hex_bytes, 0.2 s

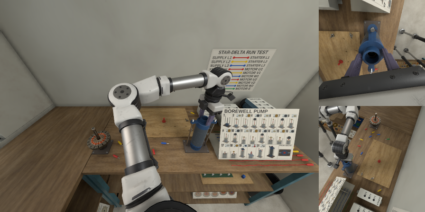R 232 378 399, -1 100 0, 26 0 -96, 52. Base. Camera 623, 0 59 80, 100 0 0

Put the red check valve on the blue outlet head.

7FF80274D81780780085D800800800
